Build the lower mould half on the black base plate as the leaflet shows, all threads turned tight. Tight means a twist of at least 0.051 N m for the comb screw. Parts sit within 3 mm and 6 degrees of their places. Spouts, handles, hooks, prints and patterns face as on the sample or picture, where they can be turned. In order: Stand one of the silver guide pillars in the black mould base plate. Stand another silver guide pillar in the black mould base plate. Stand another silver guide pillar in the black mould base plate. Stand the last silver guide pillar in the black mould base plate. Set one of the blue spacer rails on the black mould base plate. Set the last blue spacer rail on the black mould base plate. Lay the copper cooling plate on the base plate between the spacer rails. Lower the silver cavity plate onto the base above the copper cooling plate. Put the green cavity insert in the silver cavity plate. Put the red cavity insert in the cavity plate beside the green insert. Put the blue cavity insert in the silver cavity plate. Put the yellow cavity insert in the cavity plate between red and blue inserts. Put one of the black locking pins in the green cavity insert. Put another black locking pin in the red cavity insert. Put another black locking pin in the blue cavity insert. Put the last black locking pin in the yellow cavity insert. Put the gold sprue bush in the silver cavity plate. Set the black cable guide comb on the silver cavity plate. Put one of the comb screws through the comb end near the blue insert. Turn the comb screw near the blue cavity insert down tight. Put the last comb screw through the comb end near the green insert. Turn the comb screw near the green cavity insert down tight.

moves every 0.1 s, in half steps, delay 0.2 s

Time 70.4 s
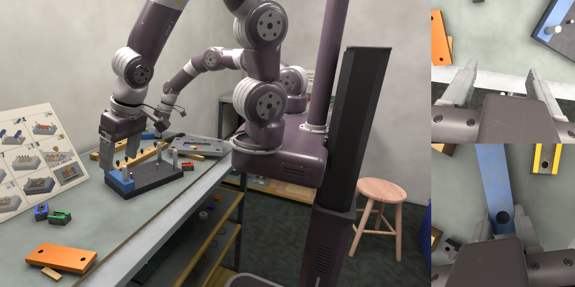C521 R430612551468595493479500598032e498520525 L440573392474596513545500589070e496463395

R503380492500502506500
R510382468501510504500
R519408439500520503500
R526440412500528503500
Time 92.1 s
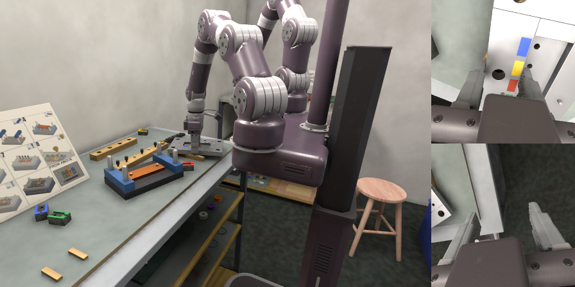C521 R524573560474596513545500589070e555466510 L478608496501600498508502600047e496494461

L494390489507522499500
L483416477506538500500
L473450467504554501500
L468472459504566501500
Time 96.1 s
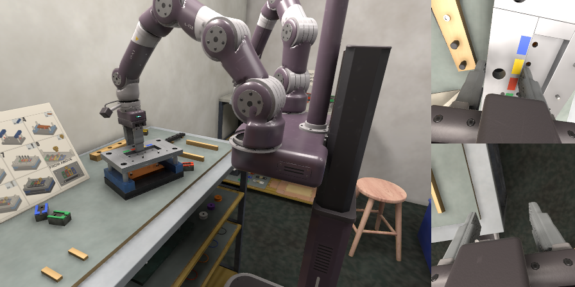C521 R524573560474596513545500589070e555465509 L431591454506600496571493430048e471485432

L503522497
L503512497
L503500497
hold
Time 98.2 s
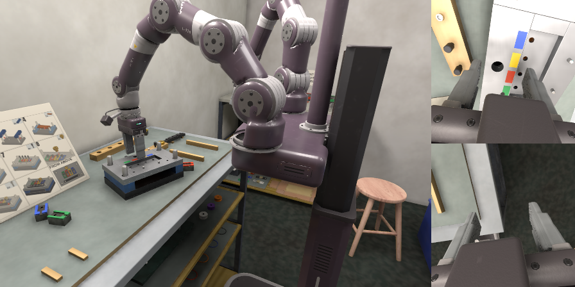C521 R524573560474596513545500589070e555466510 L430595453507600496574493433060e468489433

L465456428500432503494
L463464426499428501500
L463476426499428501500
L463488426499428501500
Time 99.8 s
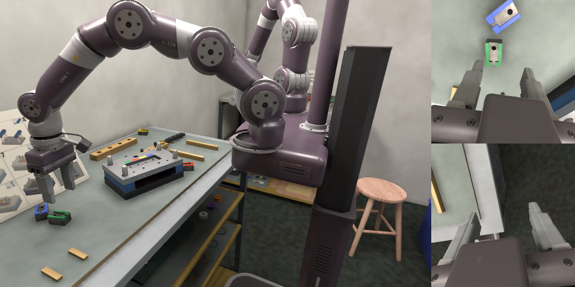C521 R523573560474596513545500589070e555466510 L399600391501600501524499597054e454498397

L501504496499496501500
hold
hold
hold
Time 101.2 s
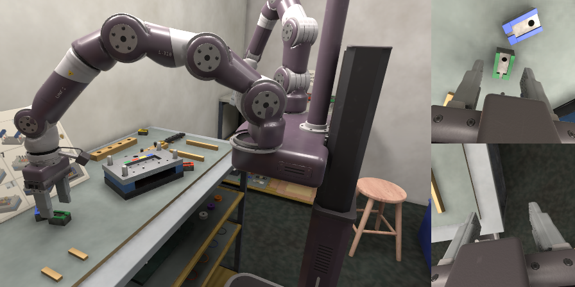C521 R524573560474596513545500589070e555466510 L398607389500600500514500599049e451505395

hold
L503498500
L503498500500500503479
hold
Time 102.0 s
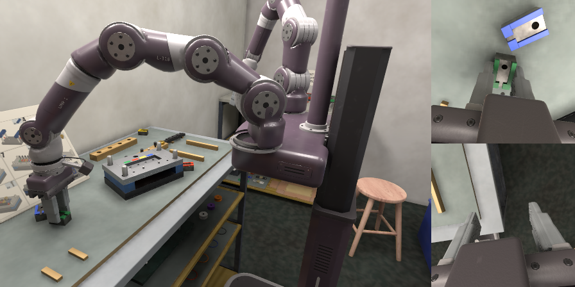C521 R524573560474596513545500589070e555466510 L399612389499600500514500599027e450508395

L503478500
L503452500
L501422501
L504400504500502500500
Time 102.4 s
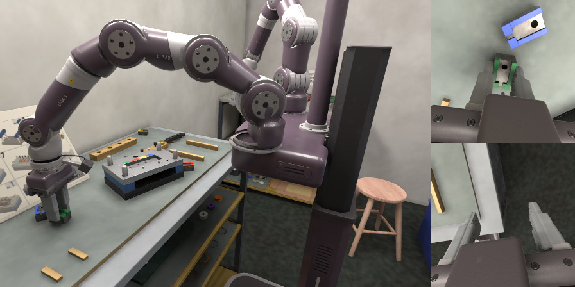C521 R523573560474596513545500589070e555466510 L399609389500600500514500599027e450507395

L515396521500508500500
L532408544500516497500
L548434568500526497500
L561462586500532500500
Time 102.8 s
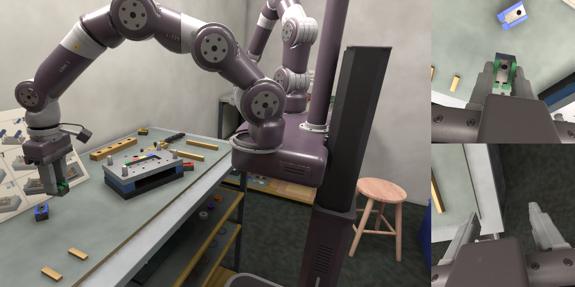C521 R524573560474596513545500589070e555466510 L401589392499600500519500598027e456493396

Re500502500 L568478596500536500500e538450550
L568486599501536499500
L569500598501536499500
L568516596501536499500
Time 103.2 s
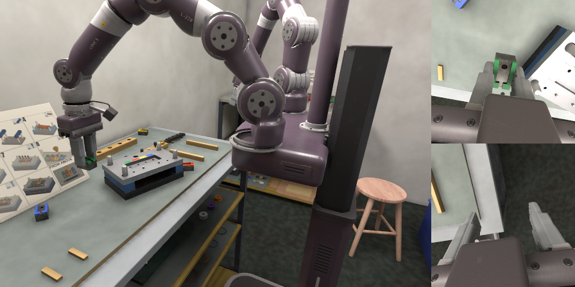C521 R524572560474596513545500589070e555466509 L413582411499600499542501591027e466481406

L563528589501534499500
L556536579501530499500
L544534558501524499500
L530524538501516499500
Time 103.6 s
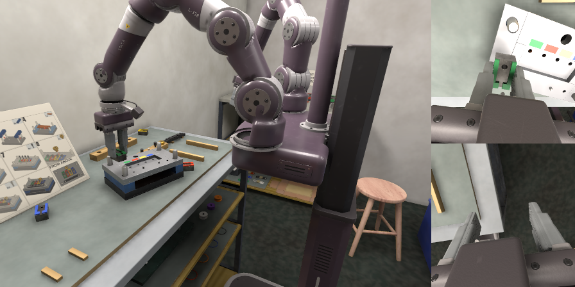C521 R524573560474596513545500589070e555466509 L427586431499600500563501577027e472477417

L515512518
hold
hold
L501498499
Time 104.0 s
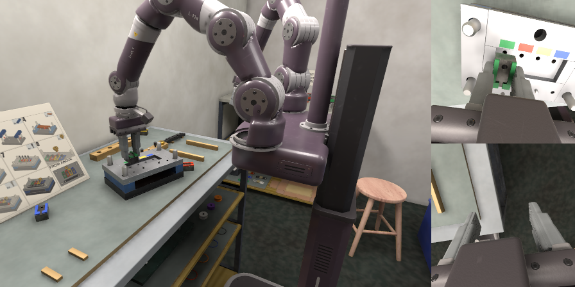C521 R524573560474596513545500589070e555466509 L431591438500600500570500571027e472479422

L501500499
L503508500
L503518500
L501524499
L501524499
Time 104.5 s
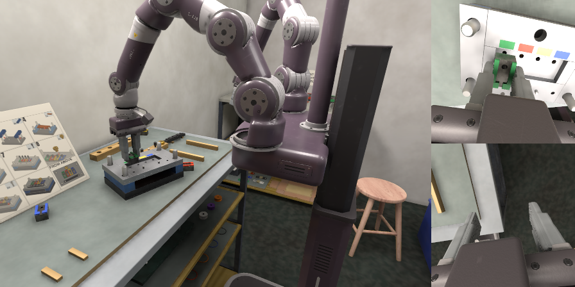C521 R524573560474596513545500589070e555466509 L432592438500600500570500571027e472480423

L501522499
L501524499
L501520499
hold
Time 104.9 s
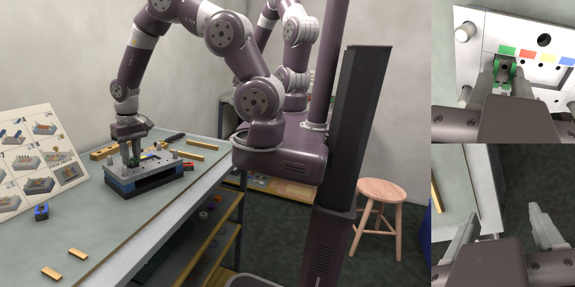C521 R524573560474596513545500589070e555466509 L431597439500600500570500571027e469483424

L501512499500500500500
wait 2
L501506499
L501500499500500500510
L501500499500500500509
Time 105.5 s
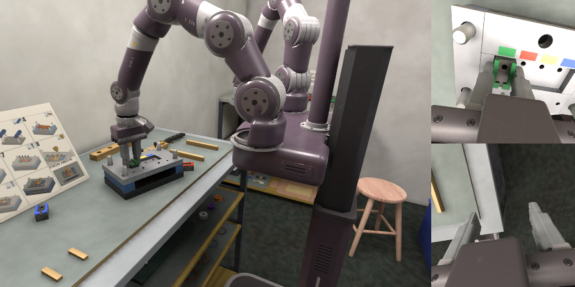C521 R524573560474596513545500589070e555466510 L431598439500600500570500571027e469484424

hold
hold
hold
hold
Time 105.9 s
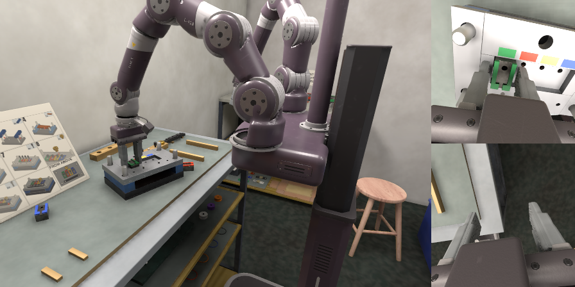C521 R524573560474596513545500589070e555466509 L431598439500600500570500571037e469484424

L501498499
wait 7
L501498496
hold
L501500499
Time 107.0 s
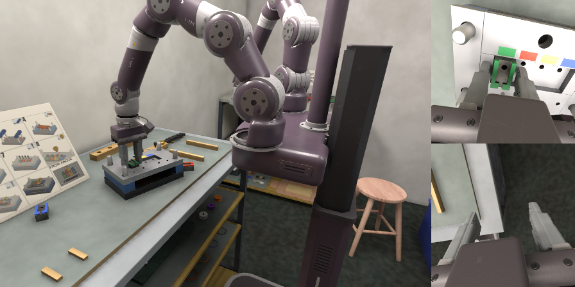C521 R524573560474596513545500589070e555466509 L431598439500600500570500571036e469484424

hold
L501496499
L503478497
L507456496500502500500
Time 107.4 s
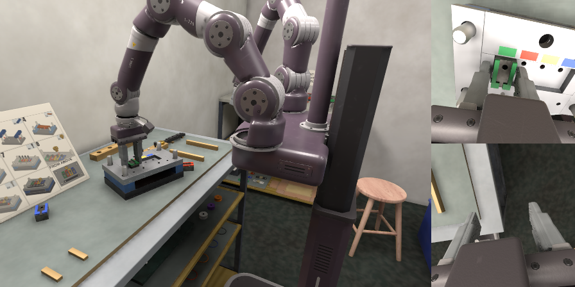C521 R524573560474596513545500589070e555466509 L431598438500600500570500571036e469484424

L524434490499506499500
L544418485497508497522
L554404480497510497500
L559396478497512497500
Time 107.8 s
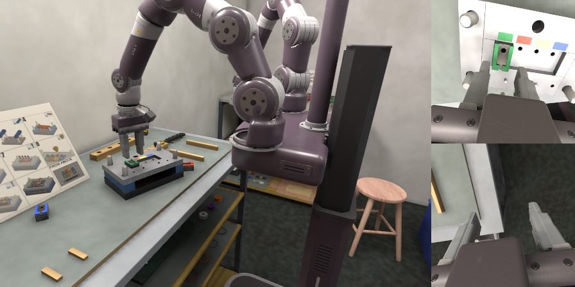C521 R524573560474596513545500589070e555466509 L435587437500600500572500569037e474478422

L562394478496512496500
L567398482494514494500
L575414499493520493500
L582434517492524491500
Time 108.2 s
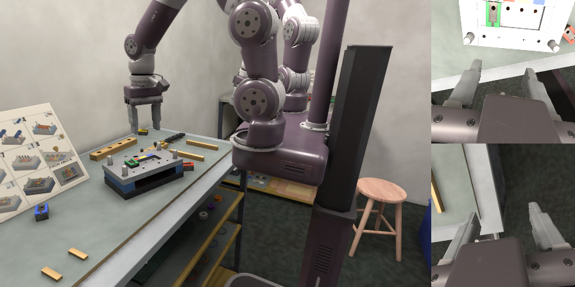C521 R524573560474596513545500589070e555466510 L448565433501600497578501562058e493464415

L569462524492524491500
L552486527494520494500
L547500530494518494500
L547512536492520494500
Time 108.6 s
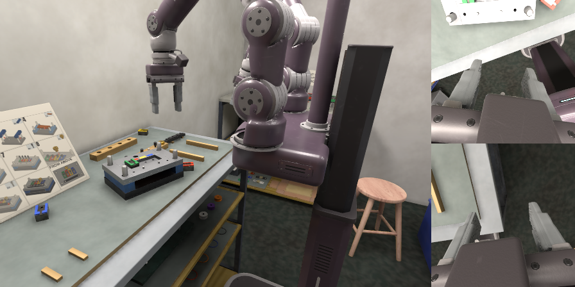C521 R524573560474596513545500589070e555466510 L463553437504600491587501548058e508458411

L544538550492524494500
L539568562493524496500
L524590561494518497500
L507604555497512497500
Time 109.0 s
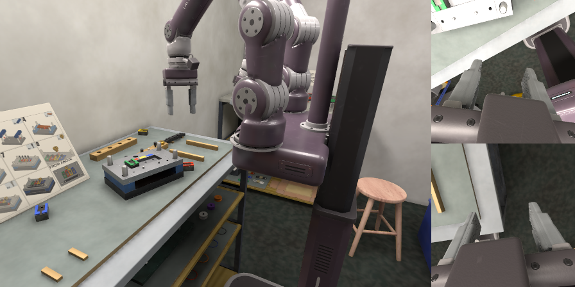C521 R524573560474596513545500589070e555466509 L472559447505599484594501534058e508458415

L498610552499510499500
L496612549499510499500
L497608548500510500500
L498600544500510500500
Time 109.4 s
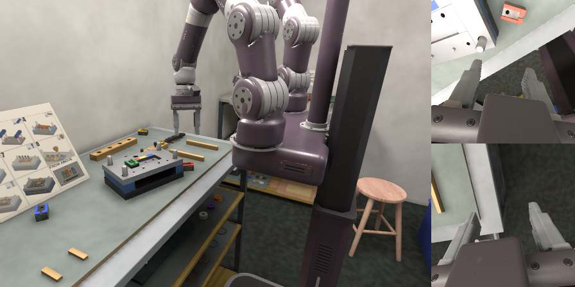C521 R524573560474596513545500589070e555466509 L473581459505598480597500524058e498469434

L500578534500508500500
L499552521
L500526508
hold
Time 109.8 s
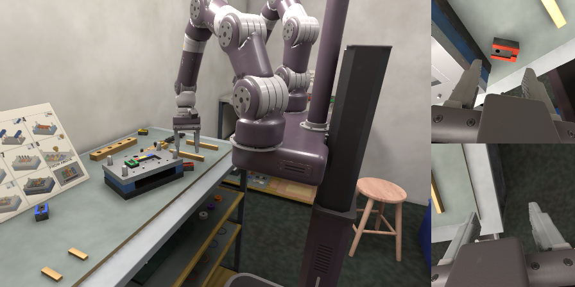C521 R524573560474596513545500589070e555466509 L473600468504597478598500518058e491484450

hold
hold
L503518492490502499500
L504536484480502497497
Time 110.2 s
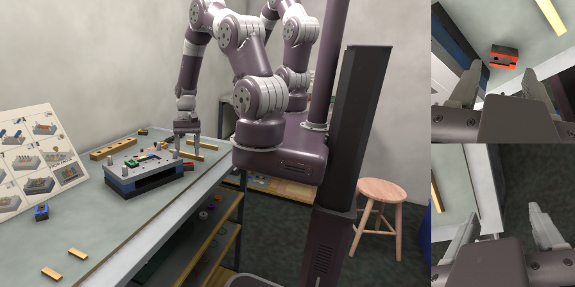C521 R524573560474596513545500589070e555466509 L473602469504598479598500518058e490487452

L504540484486500497500
L503532489493500499500
L503518492
hold
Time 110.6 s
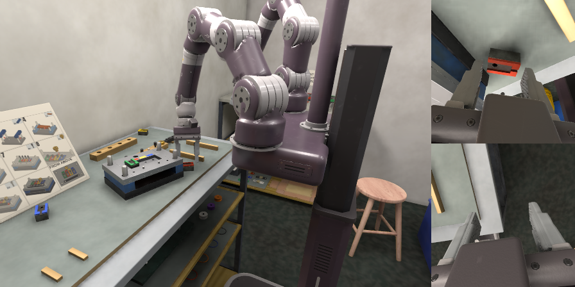C521 R524573560474596513545500589070e555466509 L473609467506595469598500518055e489493456

hold
L500498497500500500480
hold
hold
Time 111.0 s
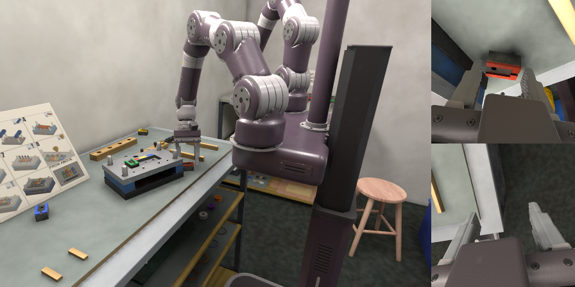C521 R524573560474596513545500589070e555466509 L473611466506595468598500517054e488495457

hold
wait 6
L500480497
L500456497
L500428497
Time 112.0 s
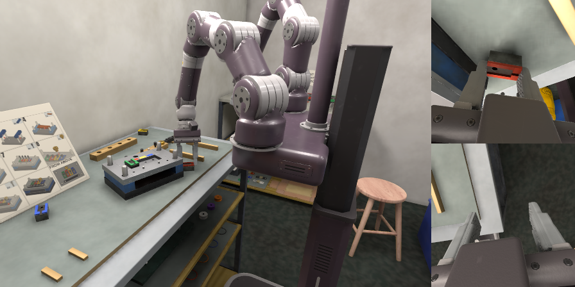C521 R524573560474596513545500589070e555466510 L473611466506594468598500518044e488496457

L497406494500502500500
L482400484500514500500
L462408473500528500500
L437430459499546501500
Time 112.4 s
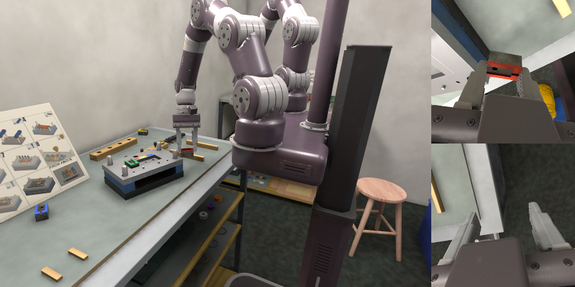C521 R524573560474596513545500589070e555466509 L472594465505595469599500515044e491485452

L415456446497562500500
L405478439497568500500
L405492439499568501500
L411510445500566503500
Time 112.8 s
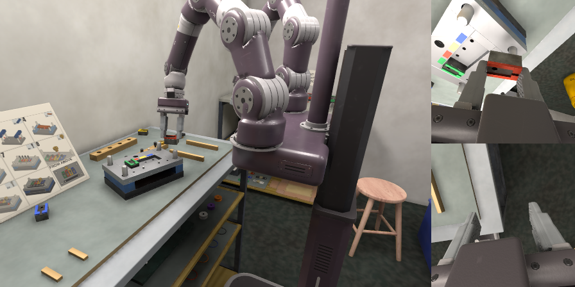C521 R524573560474596513545500589070e555466510 L457581456494595469597499478044e492475441

L421524449500560503500
L442526462500546503500
L462520476500530503500
L483510489499516501500
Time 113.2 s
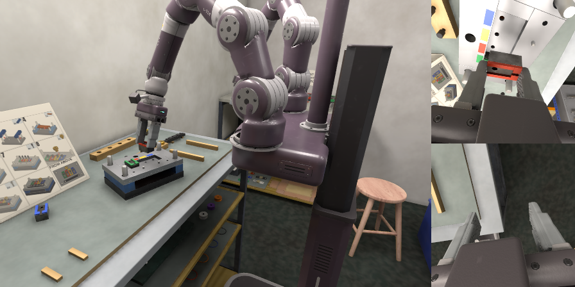C521 R524573560474596513545500589070e555466510 L439585445480595475577500437044e485475434

hold
L501498499
hold
L500500497
